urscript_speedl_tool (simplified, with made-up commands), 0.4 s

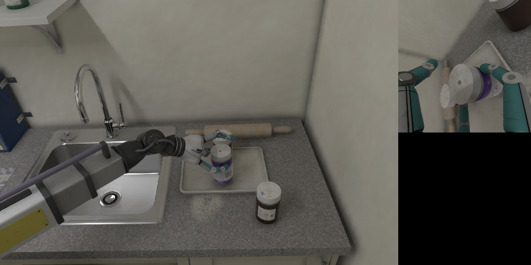R 32 678 777, 83 47 28, -45 88 -15, 84, tips 0 -64 146, 38 20 147, -39 20 147. Camera 1717, -4 60 80, 100 6 0

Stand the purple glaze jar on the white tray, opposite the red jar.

speedl(in_tool([0.000, 0.024, 0.033, -0.17, 0.01, -0.01]), a=5)
rq_move(131)
set_thumb([0.000, 0.000, 0.000])
set_index([0.000, 0.000, 0.000])
set_middle([0.000, 0.000, 0.000])
